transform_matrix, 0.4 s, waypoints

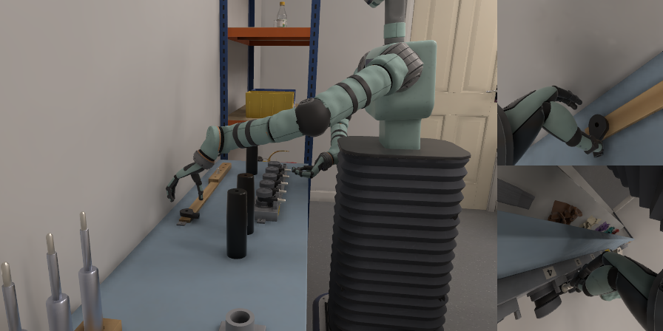R 327 -93 55, 100 4 1, -3 90 -42, 0, tips 12 43 102, 18 39 104, 3 39 104. L 631 312 65, 0 0 -100, -98 -21 0, 70, tips 13 2 105, 18 -80 106, 3 -81 105. Base. Camera 285 1375 451, 14 -96 -25, -99 -15 1
right matrix: 0.021 -0.030 0.999 0.327 -0.424 0.905 0.036 -0.093 -0.905 -0.425 0.007 0.055; gripper: 0.000; thumb: 0.012 0.043 0.102; index: 0.018 0.039 0.104; middle: 0.003 0.039 0.104
left matrix: 0.206 -0.979 0.002 0.631 -0.979 -0.206 -0.002 0.312 0.002 -0.002 -1.000 0.065; gripper: 0.070; thumb: 0.013 0.002 0.105; index: 0.018 -0.080 0.106; middle: 0.003 -0.081 0.105
base: 0.000 0.000 0.000

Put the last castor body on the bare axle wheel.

right matrix: 0.004 -0.018 1.000 0.320 -0.409 0.912 0.018 -0.093 -0.913 -0.409 -0.004 0.056; gripper: 0.009; thumb: 0.013 0.021 0.107; index: 0.019 0.060 0.108; middle: 0.002 0.066 0.108
left matrix: 0.206 -0.979 0.001 0.631 -0.979 -0.206 -0.002 0.312 0.002 -0.001 -1.000 0.065
